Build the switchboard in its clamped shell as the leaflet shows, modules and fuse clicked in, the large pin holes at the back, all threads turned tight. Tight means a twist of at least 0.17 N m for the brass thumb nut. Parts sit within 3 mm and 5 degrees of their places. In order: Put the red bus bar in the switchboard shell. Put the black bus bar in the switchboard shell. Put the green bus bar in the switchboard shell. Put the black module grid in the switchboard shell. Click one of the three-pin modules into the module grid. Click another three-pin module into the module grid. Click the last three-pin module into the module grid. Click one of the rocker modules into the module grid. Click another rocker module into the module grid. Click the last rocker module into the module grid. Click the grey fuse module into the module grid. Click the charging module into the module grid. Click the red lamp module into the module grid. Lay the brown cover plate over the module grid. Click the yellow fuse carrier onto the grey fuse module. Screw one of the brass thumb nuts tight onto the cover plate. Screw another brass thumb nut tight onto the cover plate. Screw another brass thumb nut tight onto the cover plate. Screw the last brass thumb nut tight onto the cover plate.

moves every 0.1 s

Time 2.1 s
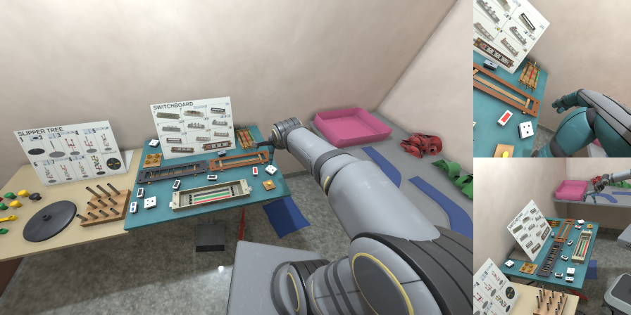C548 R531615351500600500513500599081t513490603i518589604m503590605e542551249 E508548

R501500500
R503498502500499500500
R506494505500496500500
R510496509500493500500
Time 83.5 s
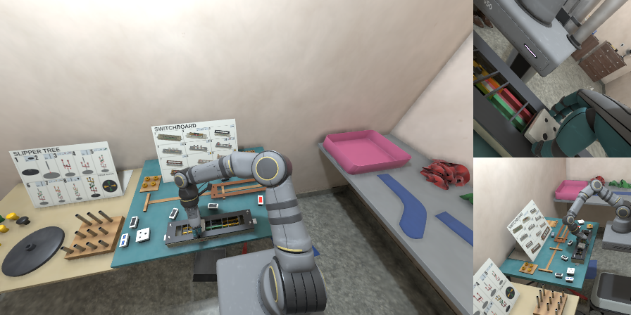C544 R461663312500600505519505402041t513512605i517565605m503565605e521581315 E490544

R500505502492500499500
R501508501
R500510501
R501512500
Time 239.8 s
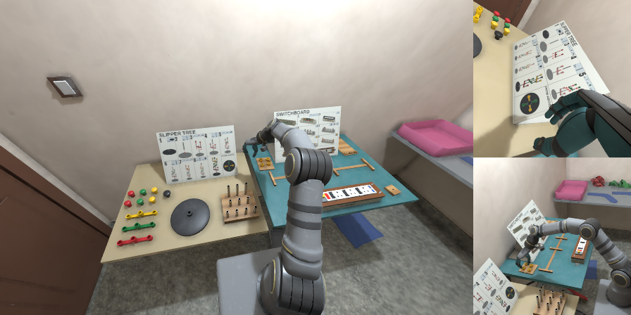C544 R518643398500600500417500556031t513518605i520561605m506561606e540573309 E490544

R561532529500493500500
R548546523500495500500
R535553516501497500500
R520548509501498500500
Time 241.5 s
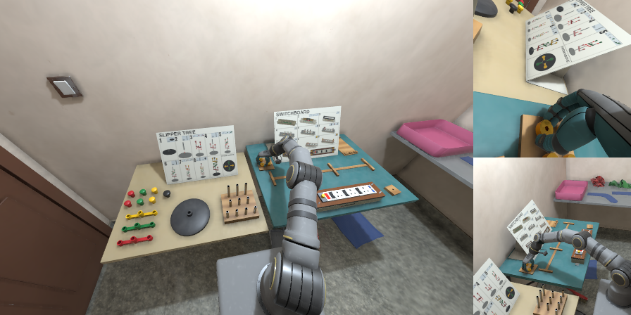C544 R535672406500600500413500550021t513523605i520556605m506556606e549599322 E490544

Rt500500499i500495500m500498499
Ri500495500
Rt500505499i500499500m499496499
Rt501512498i499498499m499494499
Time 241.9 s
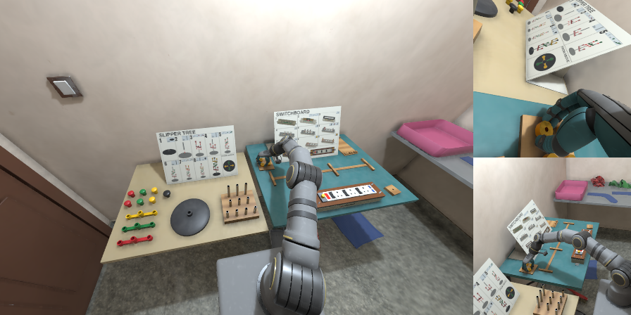C544 R535672406500600500413500550019t513522605i520553606m506554606e549599322 E490544

R501498499t501514497m499494498
R501487499i499497499
R502476498t500511497i499495498
R506467493500498500500m500493497
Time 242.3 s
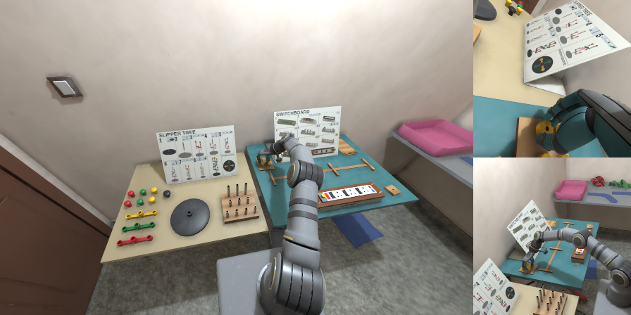C544 R536667406500600500413500550018t513524605i520554605m505554606e549597322 E490544

R511465486499496500500t500511497
R518467477499493500500
R524472470499491500500
R528475466500489500500t500513497
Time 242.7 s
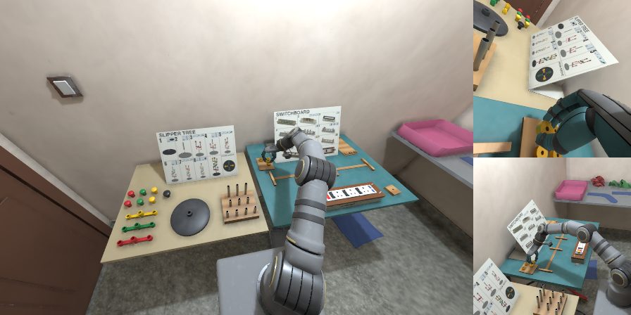C544 R542657398500600500410500543018t513524605i520554605m505554606e552588317 E490544

R529477464500488501500t500514496i500494499m500492497
R529477463500488501500t500515496
R530477463499489500500
R530477463499489500500i499494498
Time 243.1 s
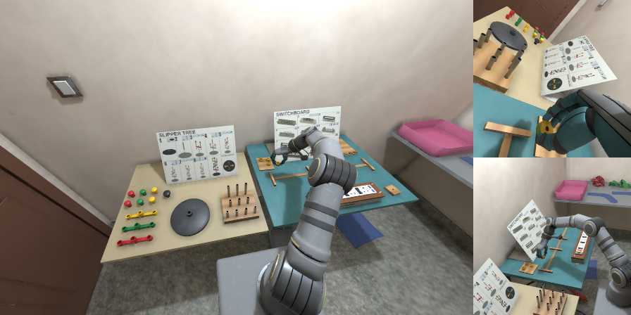C544 R552649386500600500405500530017t513524605i520553605m505554606e557580310 E490544

R530478464499488500500
R530478464499488500500
R530478463499488500500
R530479462500488500500
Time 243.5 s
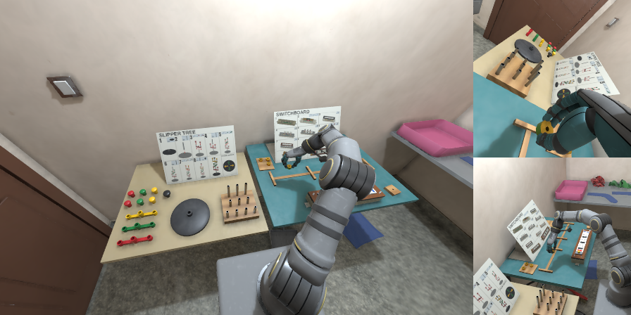C544 R562641373500600500401500517017t513524605i520553605m506554606e560575303 E490544

R531482462500488500500
R531487461499486500500
R532493461499485500500
R533502461499484500500
